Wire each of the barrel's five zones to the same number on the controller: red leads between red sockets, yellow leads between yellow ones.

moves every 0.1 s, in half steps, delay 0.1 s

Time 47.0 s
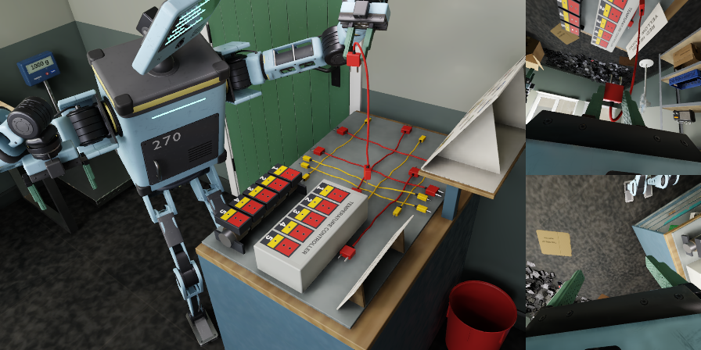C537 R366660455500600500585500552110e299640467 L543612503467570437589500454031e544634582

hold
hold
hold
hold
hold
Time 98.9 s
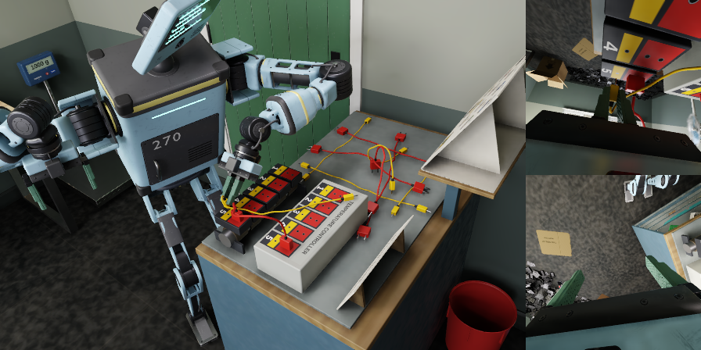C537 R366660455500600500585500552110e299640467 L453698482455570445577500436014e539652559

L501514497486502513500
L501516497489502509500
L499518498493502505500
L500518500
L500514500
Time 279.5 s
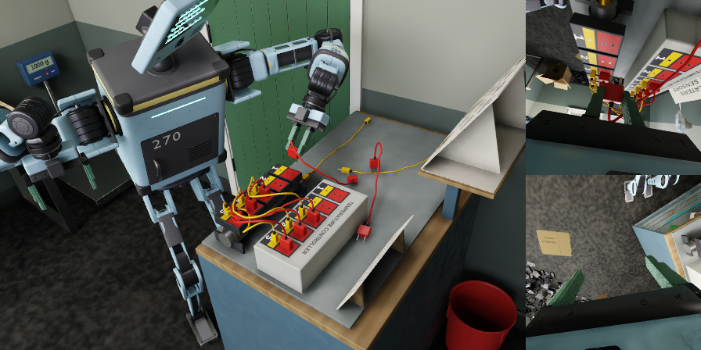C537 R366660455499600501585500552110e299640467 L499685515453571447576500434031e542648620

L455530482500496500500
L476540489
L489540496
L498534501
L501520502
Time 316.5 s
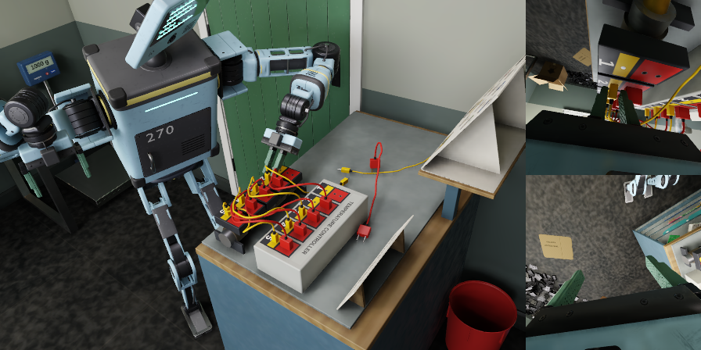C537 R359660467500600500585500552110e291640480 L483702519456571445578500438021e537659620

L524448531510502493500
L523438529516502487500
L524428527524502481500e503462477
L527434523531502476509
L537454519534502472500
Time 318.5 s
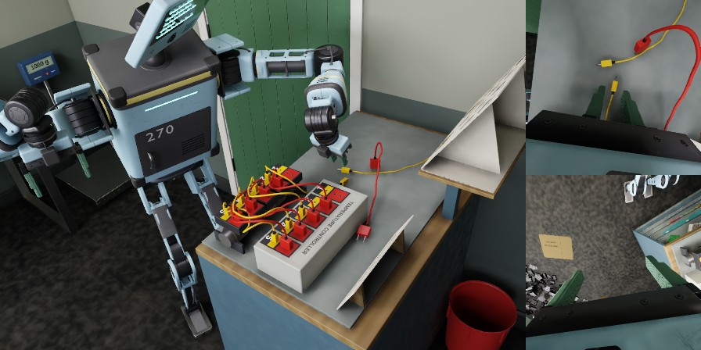C537 R359660467499600500585500552110e291640480 L539710532529590531572500431030e538652591

L511542500e498510490
L502530499
hold
L497502499500500500500
hold
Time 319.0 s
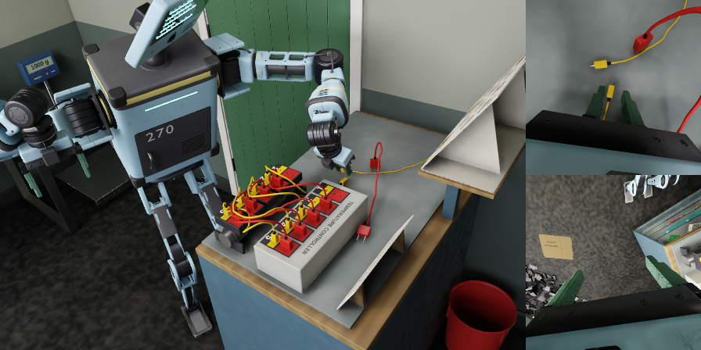C537 R359660467500600500585500552110e291640480 L541718533532589533572500430030e537655589

L500500500
hold
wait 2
L499516503503500497500
L500532504505502496500
L502540504505502496500
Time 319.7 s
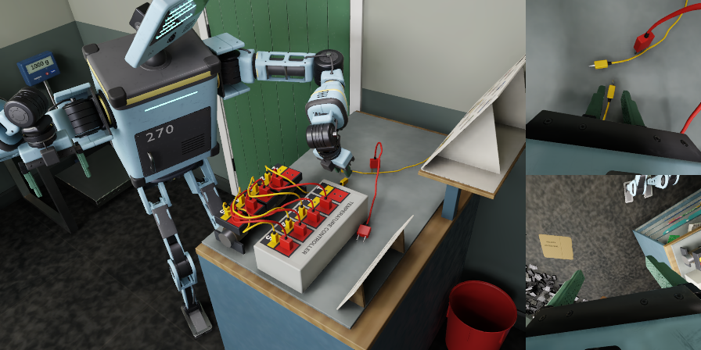C537 R359660467500600500585500552110e291640480 L541721533534588534571500430030e537655588

L503538503
L501532502501500497500
L500522500
L499512498
L499504498
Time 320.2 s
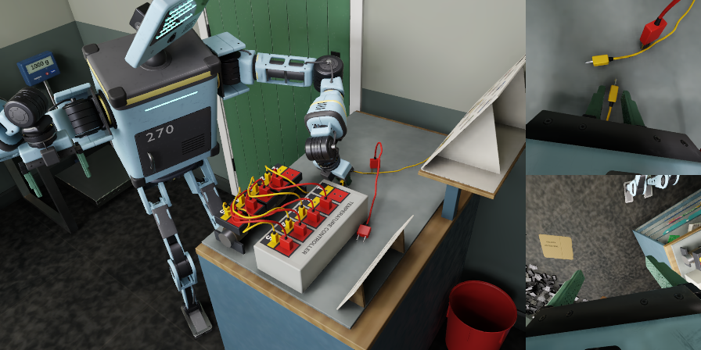C537 R359660467500600500585500552110e291640480 L541729533536586536571500430030e536660586

L500500500
L500500500500500500470
hold
L500500500
hold
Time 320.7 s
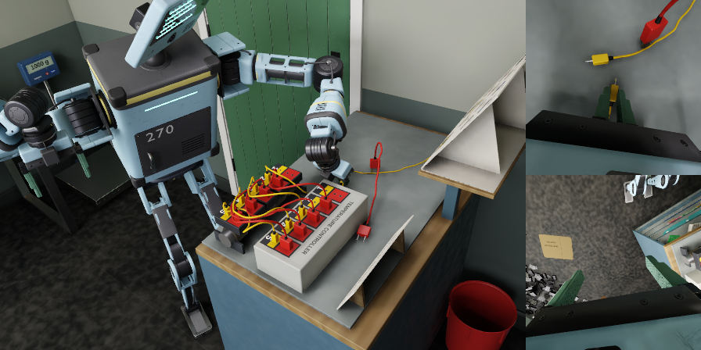C537 R359660467500600500585500552110e291640480 L541729533536586536571500430012e536660586

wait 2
L500478500499500503500
L499454498496500506500
L494438492488500512500
L490432487480498519500e509468535
L488424483472498527500e508466544
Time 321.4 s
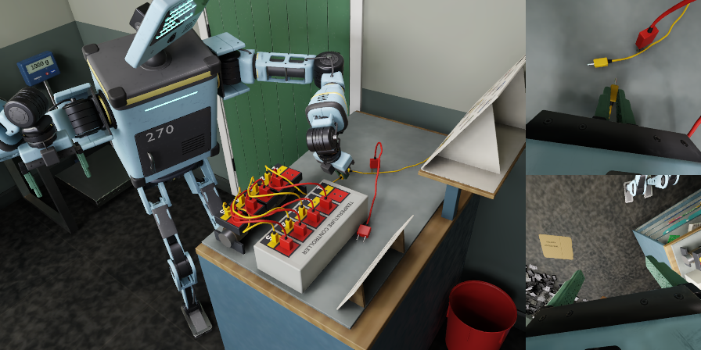C537 R359660467500600500585500552110e291640480 L541720532532589532571500430012e537657589

L489416479467496534500e507472551
L484418472464496537500e504480546
L480424467461498536500e502486540
L476436458461498536500
L472448451461496536500
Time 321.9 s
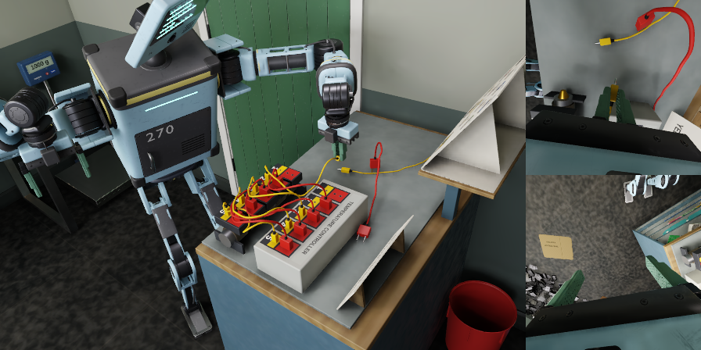C537 R359659467500600500585500552110e291639480 L536697525498600497573499432012e539649603

L465464443461496536500
L462472436459496537500
L457484429461496536500
L454492424460498534500
L453498422461498532500e500526489
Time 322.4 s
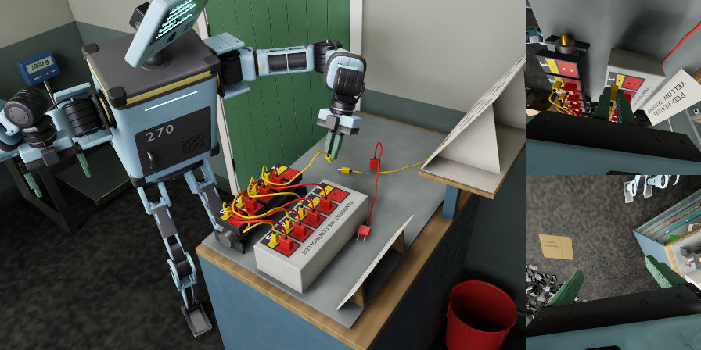C537 R359660467500600500585500552110e291640480 L525688507466586462575500434012e539655604

L455502426463496531500e499528487
L459510435466496528500e497534488
L466516445471498523500
L478528464481500517500
L487538480491500508500
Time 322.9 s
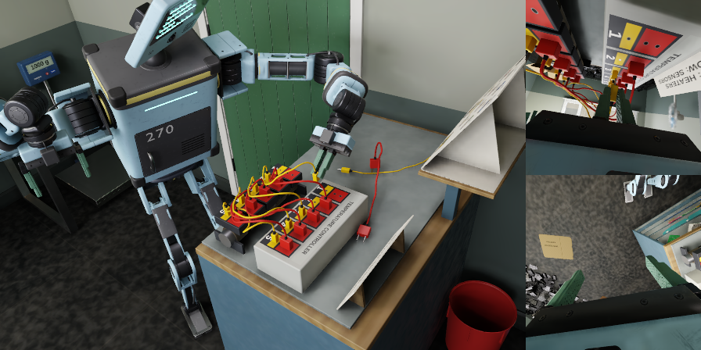C537 R359660467500600500585500552110e291640480 L515691489448559438577500436012e538663600

L494538492
L497532499
L500520500
L500508500500500500500
hold
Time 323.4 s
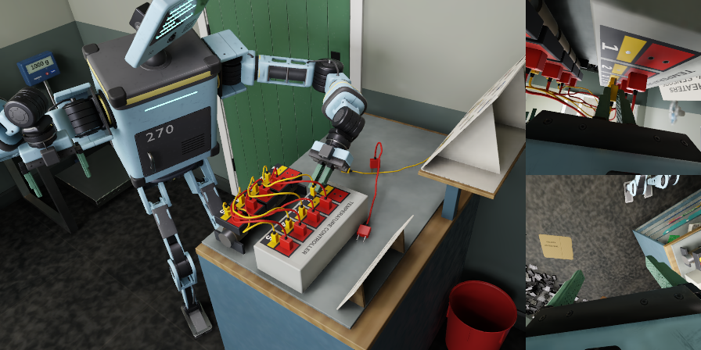C537 R359660467500600500585500552110e291640480 L514698488447556436577500436012e537667599

hold
hold
L501512502
L503524503497500499500
L503526501
L500520500
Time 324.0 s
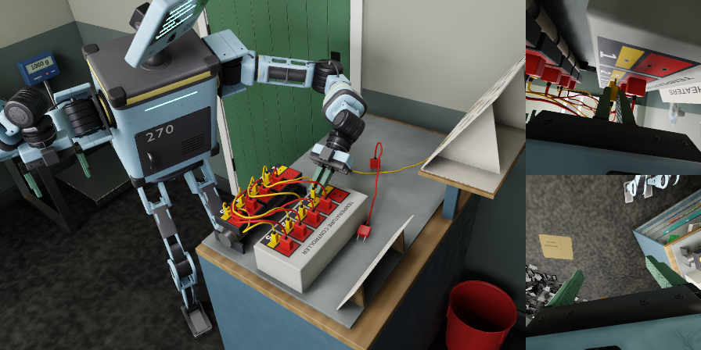C537 R359660467500600500585500552110e291640480 L514702488447556436577499436012e537669600

L500512500
hold
hold
L498514501
L497518499504500498500
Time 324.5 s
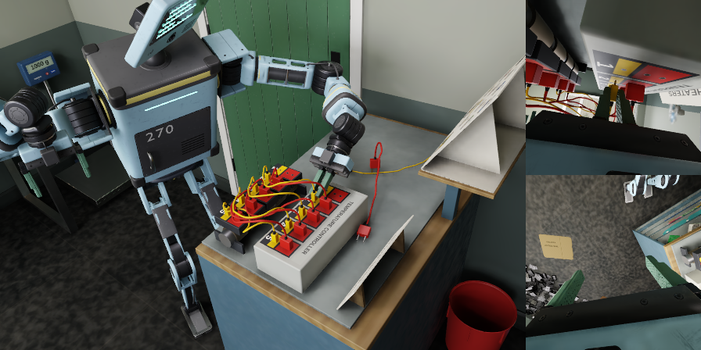C537 R358660467500600500585500552110e291640480 L514703488447555435577499436012e537670600

L497520497
L494526496
L493532494504500498500
L493530494e500502489
L493530494
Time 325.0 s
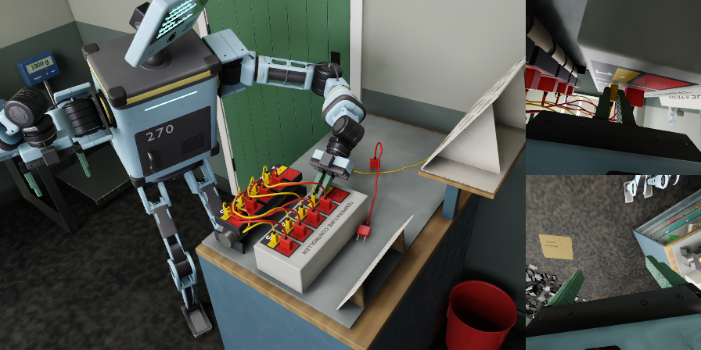C537 R359659468500600500585500553110e291640480 L514705488448555435577499437012e537670599

hold
hold
hold
L497514497
L500500500503502501500
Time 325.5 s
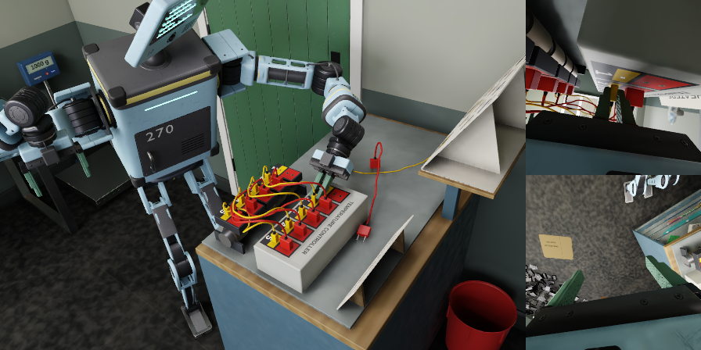C537 R358660468500600500585500552110e291640480 L514705488448555435577499437012e537670599

L501498502
hold
hold
hold
hold
L501496502500500500510
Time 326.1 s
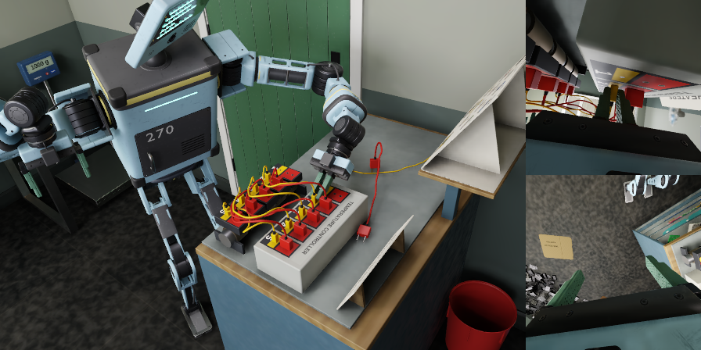C537 R358659467500600500585500552110e291640480 L514705488447556436577500436012e537670600

hold
L499500503
hold
L506496508
L518482523
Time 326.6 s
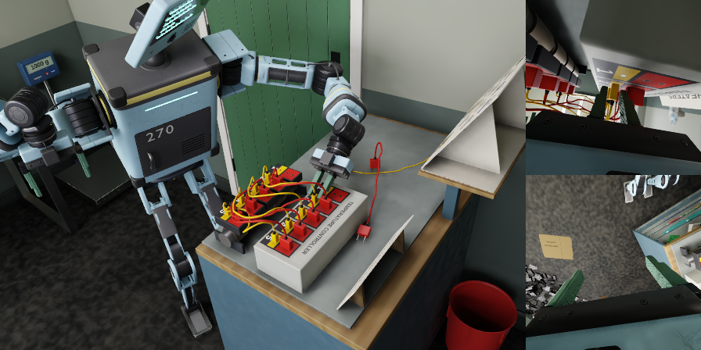C537 R359660467500600500585500552110e291640480 L514705488447556436577500436022e537669601

L529466533500498500528
L533454536500494500500
L534444538502488499500
L534436540502484499500
L539442551502480499500
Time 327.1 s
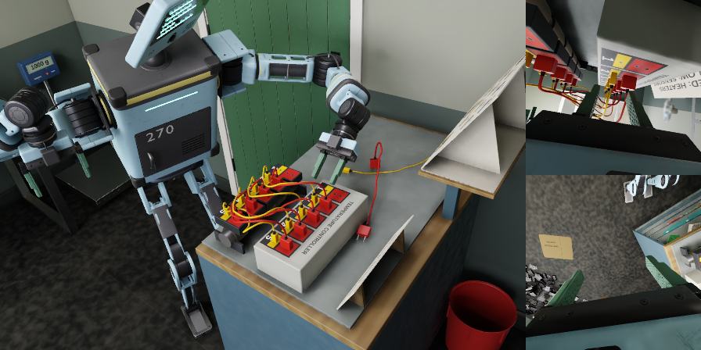C537 R359660467500600500585500552110e291640480 L521694497451556434580500440050e538664609

L549456568504476498500
L558474584504474498500
L563492595502472499500
L563506601502472499500
L564510603504474498500
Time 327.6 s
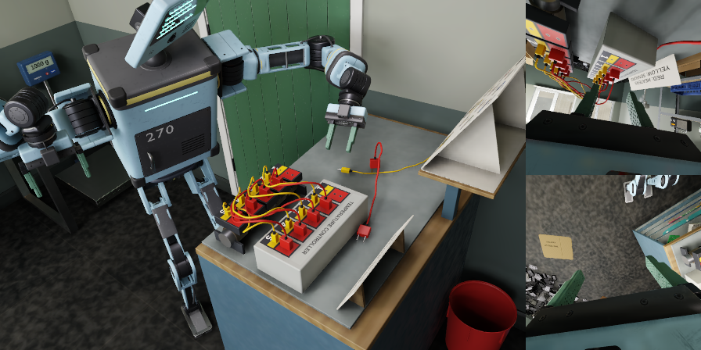C537 R359660467500600500585500552110e291640480 L537685520470559425593500463050e532654638

L564512603504474498500
L564514603504474500500e456474575
L561518598504476500500e456480565
L561528591502478499500
L556544576502482499500
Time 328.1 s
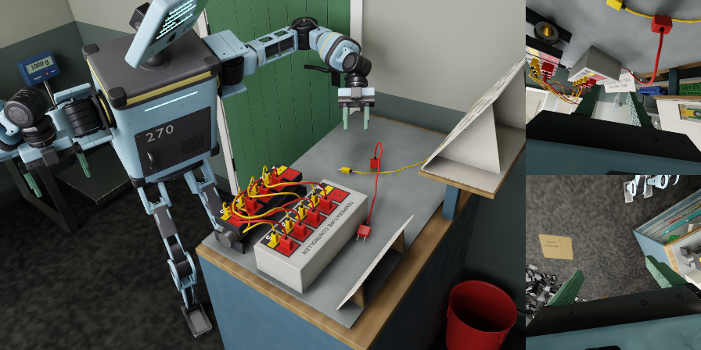C537 R358660467500600500585500552110e291640480 L553688545488561422599500485050e522648655

L550556557503488501500
L540568537503492501500
L534578523
L526578504
L516566487
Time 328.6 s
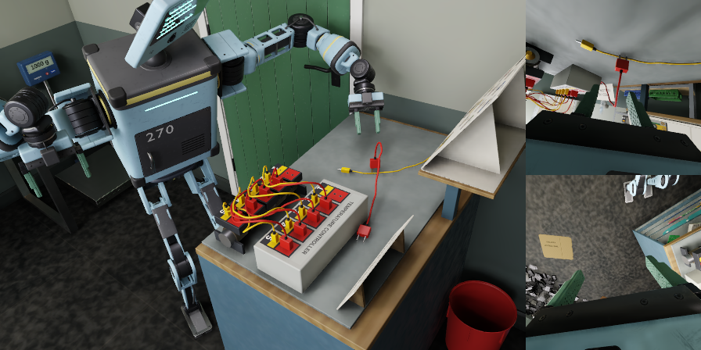C537 R359660467500600500585500552110e291640480 L567706560496562422600500496050e521649657

L509550476
L502534473
L499520478
L500508489
hold
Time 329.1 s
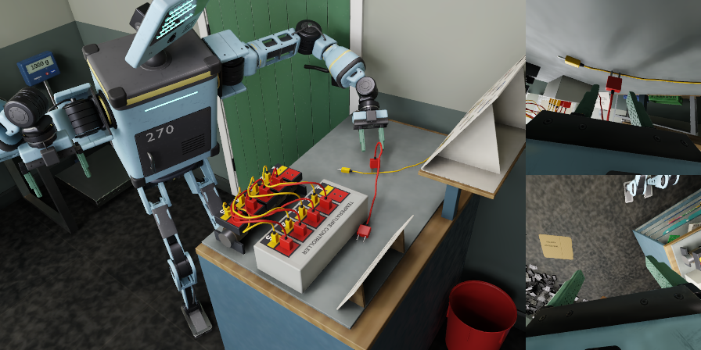C537 R359660467500600500585500552110e291640480 L568717554496562422600500496050e525652651

hold
hold
hold
L499508487
L500516474
L500520470
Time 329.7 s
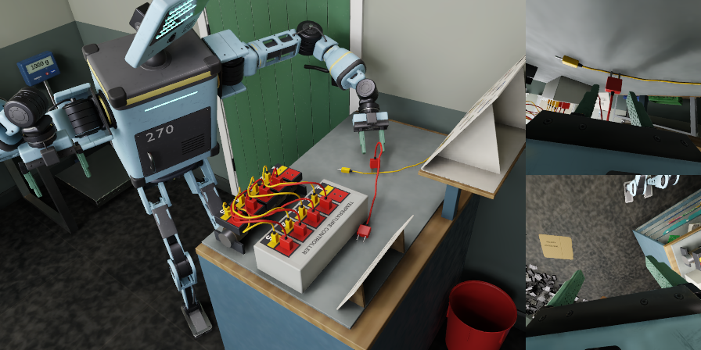C537 R358660467500600500585500552110e291640480 L568718551496562422600500496050e526653649

L500520470
L499518477
L498514486
L499506492
hold
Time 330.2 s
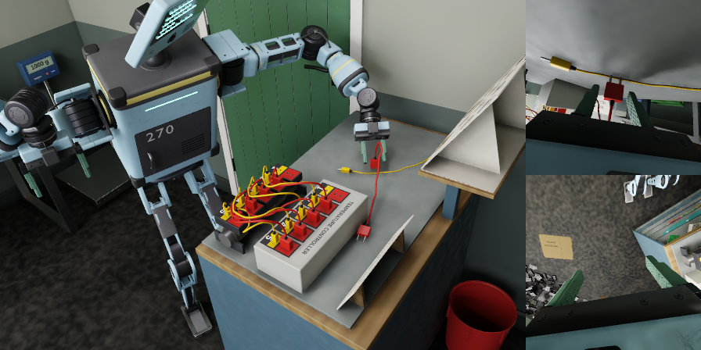C537 R359660467500600500585500552110e291640480 L568723546496562422600500496050e529655645

L500500500
L500500500500500500468
hold
L500500500
hold
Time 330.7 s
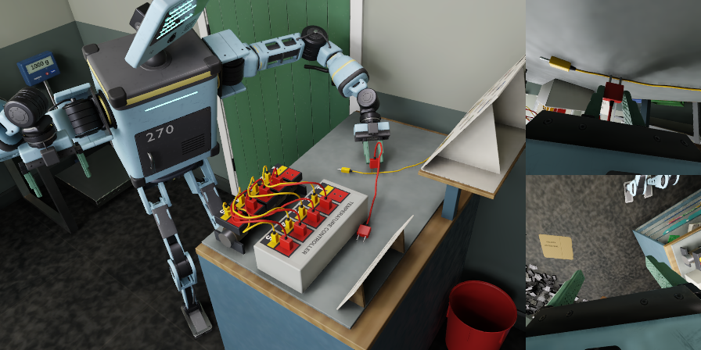C537 R359660467500600500585500552110e291640480 L568723546497562422600500496031e529655645

hold
hold
L500492500
L500482500
L499464494
L496450486502500499500
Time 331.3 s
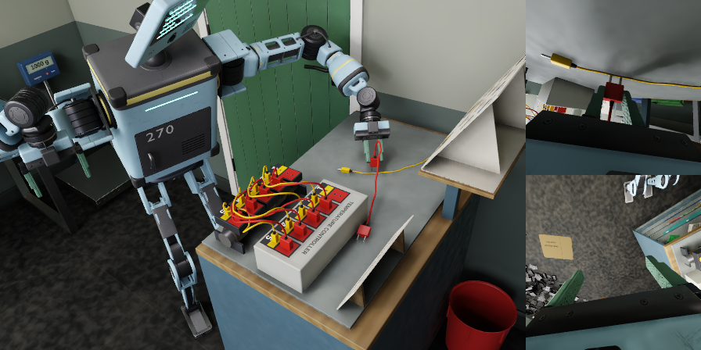C537 R359660467500600500585500552110e291640480 L568720546496562422600500496031e528654646

L489438474
L485430461502500499500
L480424443504500500500
L474426430506500499500
L472426420506500499500
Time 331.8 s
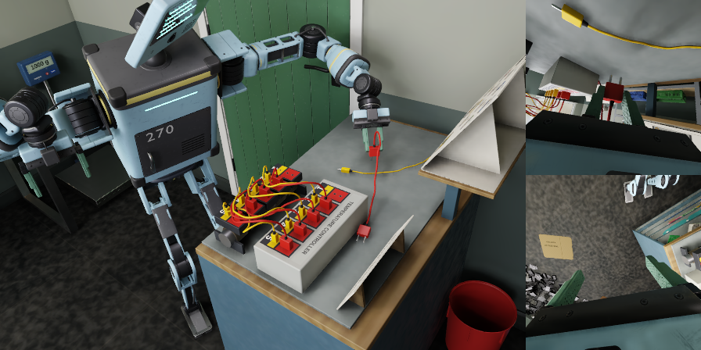C537 R359660467500600500585500552110e291640480 L564701535497565424600500496031e530653642

L470426415509500501500
L469426413509500501500e528496427
L467426414506500499500
L467426414506500499500
L467428414508498499500
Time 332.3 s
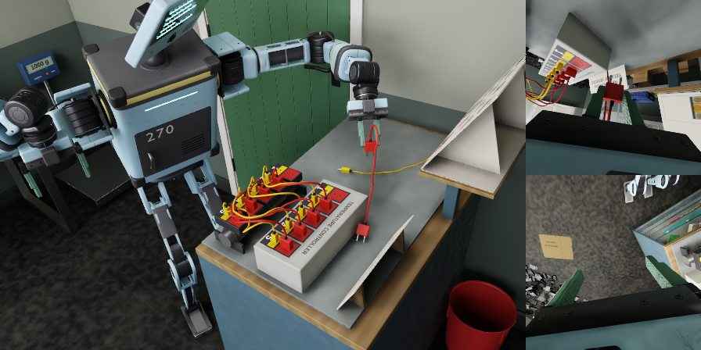C537 R359660467499600500585500552110e291640480 L555681511497570429600500495031e537652621

L470426415508498499500
L472426419506500499500
L474426429506500499500e496460415
L477426440506500499500
L483426455
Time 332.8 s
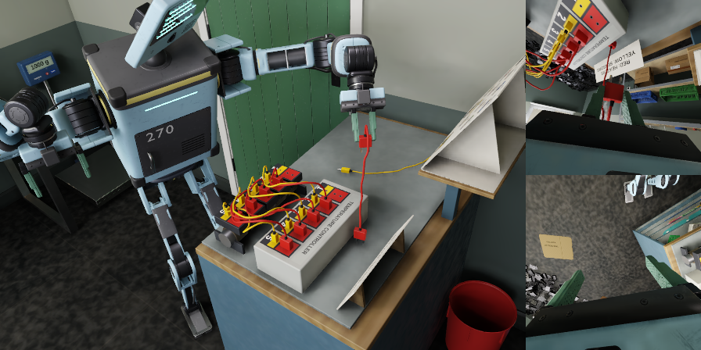C537 R359660467499600500585500552110e291640480 L548660490497575434600500496031e538643595

L488428468502500499500
L495426483
L497426493
L499426498e487460480
L500426500e484456478
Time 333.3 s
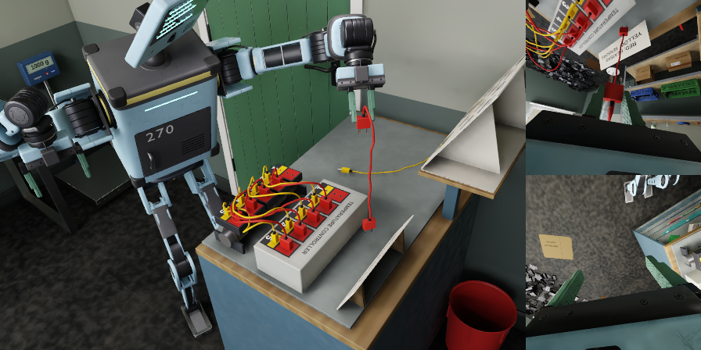C537 R359660467499600500585500552110e291640480 L545642483497577436600500495031e535635586

L498428501
L500428500
L503432501
L501436502
L504452509500502500500
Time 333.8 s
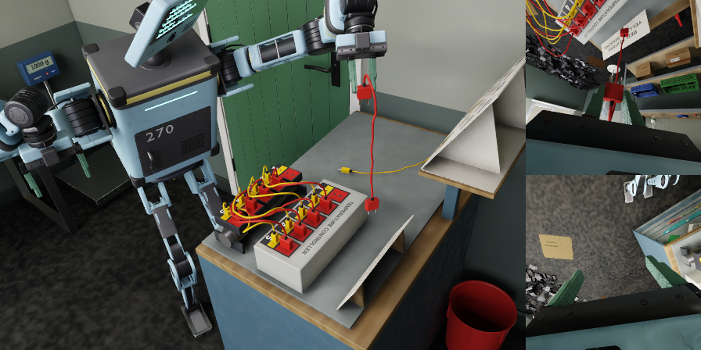C537 R359660467499600501585500552110e291640480 L545620484497576436600500495031e528622578

L507468517500504500500
L511482526500508500500
L515494535500512500500
L522500545500514500500
L525500553500516500500
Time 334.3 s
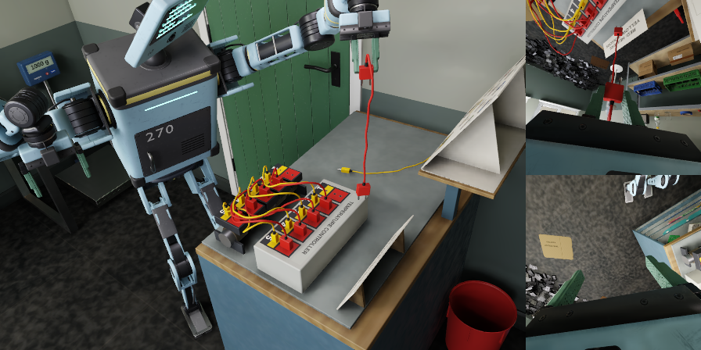C537 R359660467500600500585500552110e291640480 L548614490492577436599500488031e529621581

L527500562500520500500e511502536
L531500572500522500500
L535500581500526500500
L538500588501528502500
L540502589501528502500
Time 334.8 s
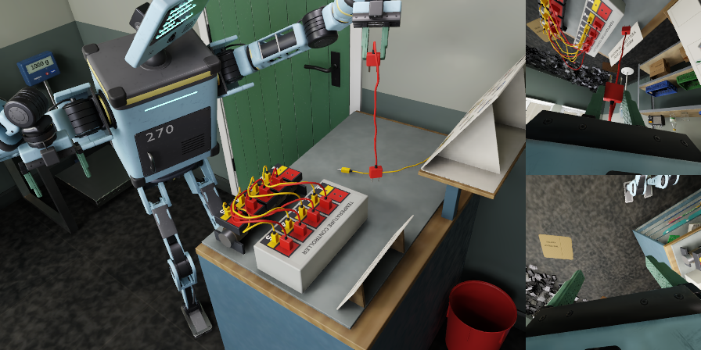C537 R358660467500600500585500552110e291640480 L556614508481576438595499470031e531622589

L539504586502528499500
L532512574502524499500
L525520559502520499500e497494514
L523532553502518499500e502496525
L523544553500518500500e508508534
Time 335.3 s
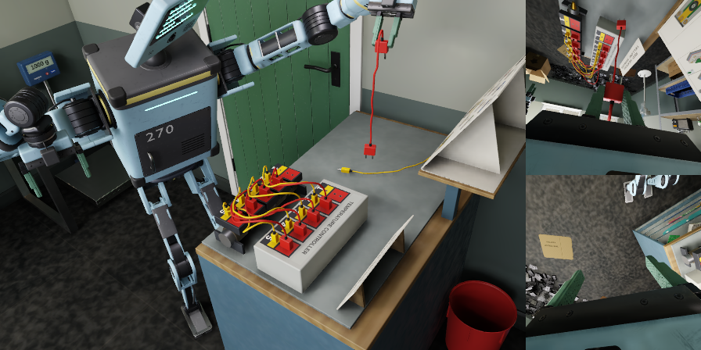C537 R359660467500600500585500552110e291640480 L566618531465577446584500446031e532620594

L524554551500516500500e511520536
L520558541500514500500e511528536
L513554531500510500500
L510542524500508500500
L507528517500506500500
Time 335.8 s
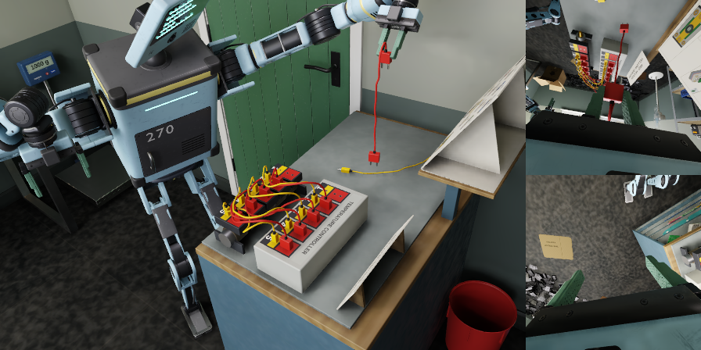C537 R359660467500600500585500552110e291640480 L571632542459577451576500435031e535627603

L503514507
L501506502
hold
hold
hold
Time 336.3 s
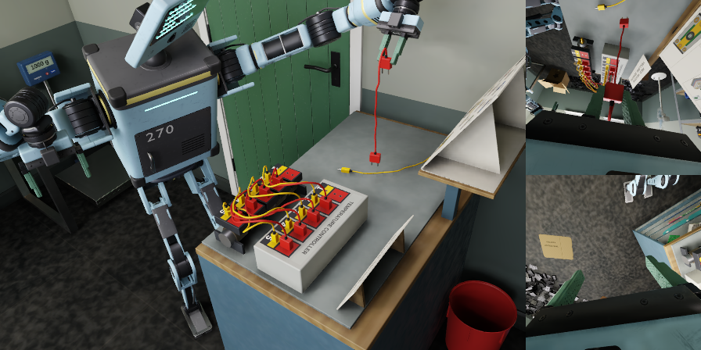C537 R359660467500600500585500552110e291640480 L572635544458577452575500434031e535628604

hold
hold
hold
hold
hold
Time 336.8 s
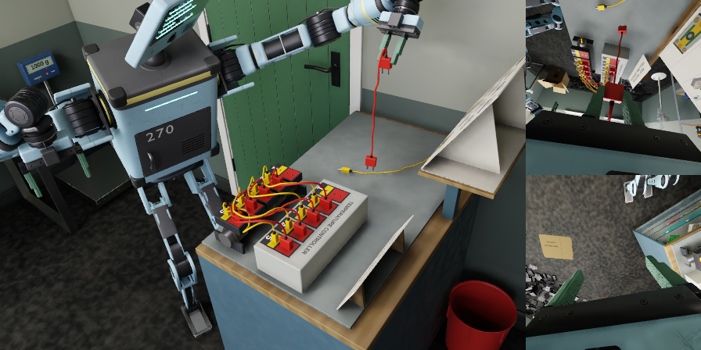C537 R359660467500600500585500552110e291640480 L572635544458577452575500434031e535628604

hold
hold
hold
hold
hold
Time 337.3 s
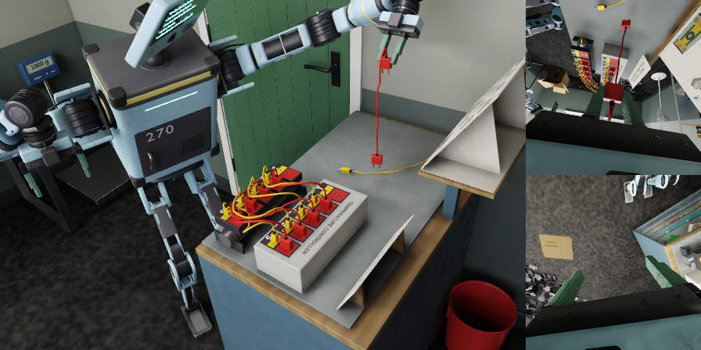C537 R359660467500600500585500552110e291640480 L572635544458577452575500434031e535628604

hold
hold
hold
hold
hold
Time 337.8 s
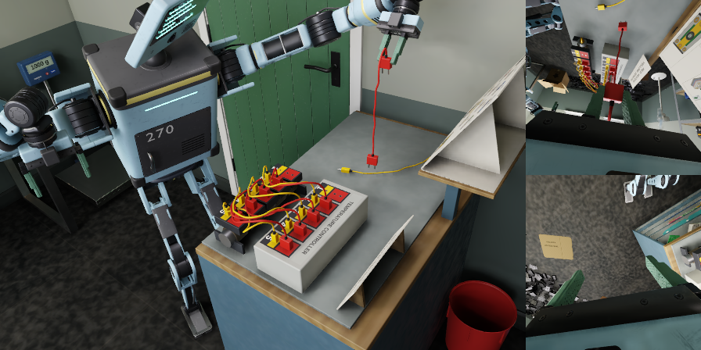C537 R359660467500600500585500552110e291640480 L572635544458577452575500434031e535628604

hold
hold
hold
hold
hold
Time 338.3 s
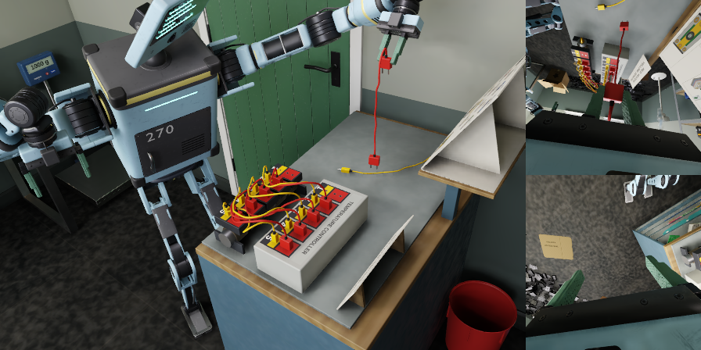C537 R359660467500600500585500552110e291640480 L572635544458577452575500434031e535628604

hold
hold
L502518504500502500500
L501536508500504500500
L501544508500504500500
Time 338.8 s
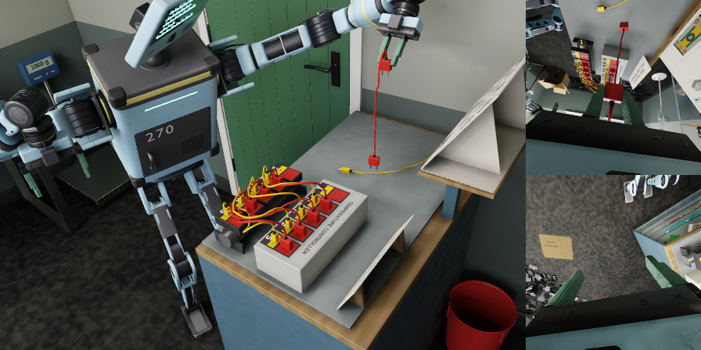C537 R358660467500600500585500552110e291640480 L572639544457577452574500433031e536631606

L501544506500504500500
L498544501500504500500
L494544492500504500500
L487544475
L479544461
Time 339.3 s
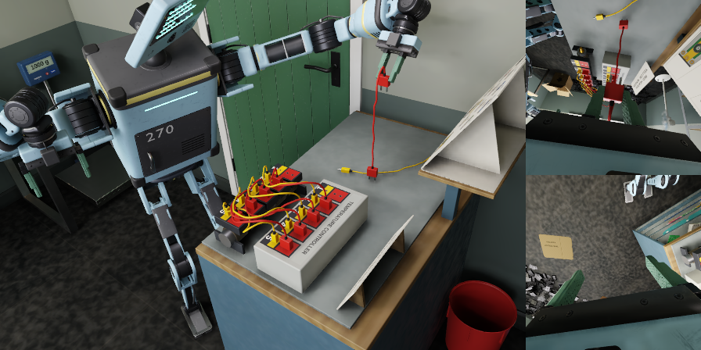C537 R359660467500600500585500552110e291640480 L571650544456577454572500431031e537637610

L477548456500498500500e502516510
L476550454e499516509
L476558454498498501500e501520506
L477570456
L472572460500498500500
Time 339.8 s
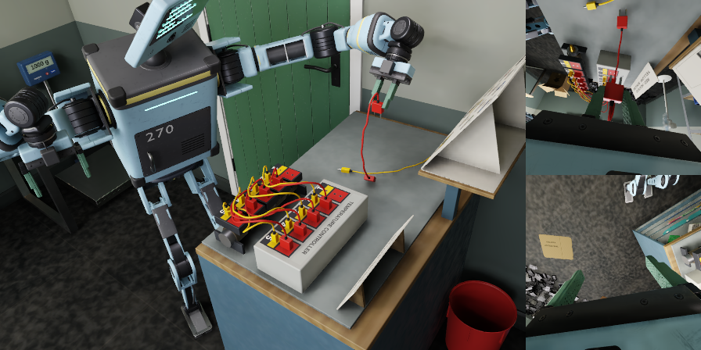C537 R358660467500600500585500552110e291640480 L564665531456577453573500432031e538642612

L462570466500496500500
L437558475
L412544483500498500500
L394526491500496500500
L383516496e492502547
